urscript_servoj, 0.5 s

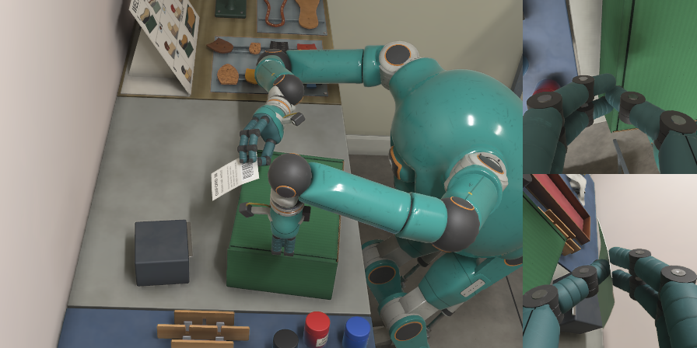R joints 102 46 -45 115 40 -43 71, 560 124 221, 54 84 -10, 42 -16 89, 0, tips 0 -8 145, 12 6 146, -12 7 147. L joints 150 83 -100 72 -53 105 -84, 537 333 186, -8 -24 -97, -29 -92 26, 0, tips 0 5 144, 12 -3 146, -12 -4 146. Torso joints 324. Base. Camera 833 1269 1231, -19 -72 -67, -98 21 5
servoj([1.7780, 0.8059, -0.7877, 2.0156, 0.6929, -0.7447, 1.2396]) # right
rq_move(255) # right
set_thumb([0.000, -0.008, 0.145]) # right
set_index([0.012, 0.006, 0.146]) # right
set_middle([-0.012, 0.007, 0.147]) # right
servoj([2.6133, 1.4438, -1.7449, 1.2549, -0.9336, 1.8270, -1.4633]) # left
rq_move(255) # left
set_thumb([0.000, 0.005, 0.144]) # left
set_index([0.012, -0.003, 0.146]) # left
set_middle([-0.012, -0.004, 0.146]) # left
set_torso([0.324])
set_base([0.000, 0.000, 0.0000])

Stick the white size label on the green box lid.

servoj([1.8358, 0.7429, -0.7607, 2.2196, 0.6249, -1.1433, 1.4428]) # right
set_thumb([0.000, -0.004, 0.144]) # right
set_index([0.012, 0.002, 0.145]) # right
set_middle([-0.012, 0.004, 0.146]) # right
servoj([2.6133, 1.4429, -1.7450, 1.2548, -0.9340, 1.8266, -1.4629]) # left
set_thumb([0.000, 0.004, 0.144]) # left
set_index([0.012, -0.002, 0.145]) # left
set_middle([-0.012, -0.003, 0.146]) # left
